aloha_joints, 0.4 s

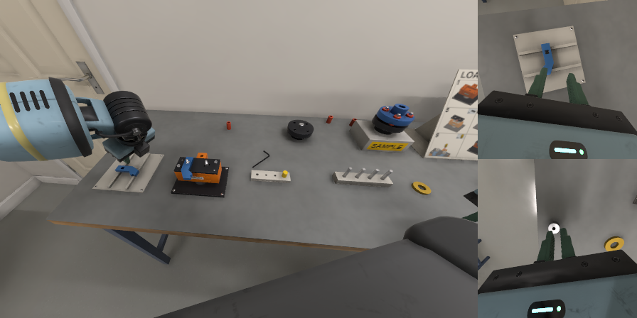R joints 128 128 -97 126 -94 94 -91, 197 -572 53, 1 0 -100, 100 -2 1, 13. L joints 132 28 -112 93 -109 87 114, 610 218 91, 37 40 -84, 74 -68 0, 38. Torso joints 401. Base. Head -14 47. Camera 193 -19 445, 66 -16 -73, -24 -97 0
[2.305, 0.483, -1.955, 1.631, -1.894, 1.522, 1.990, 0.35, 2.227, 2.226, -1.686, 2.195, -1.639, 1.646, -1.583, 0.12, 0.401, 0.000, 0.000, 0.000, -0.240, 0.820]

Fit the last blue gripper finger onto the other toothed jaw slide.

[2.230, 0.450, -1.965, 1.389, -1.852, 1.599, 2.126, 0.35, 2.227, 2.226, -1.687, 2.193, -1.639, 1.646, -1.583, 0.12, 0.401, 0.000, 0.000, 0.000, -0.239, 0.819]
